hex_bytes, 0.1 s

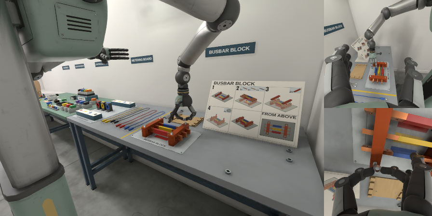R 102 306 750, 1 100 1, -92 0 38, 12, tips 0 -17 129, 23 80 145, 0 13 130, -23 78 145. L -247 -61 867, 86 15 -48, -50 14 -85, 126, tips 0 76 145, 23 -74 147, 0 -74 147, -23 -74 147. Base. Camera 387, -2 29 96, 100 7 0

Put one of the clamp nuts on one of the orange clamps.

7F37F481A800800800FFF800800800800800800800800800800800800800800800800800800000800800800800800800800800800800800800800800800
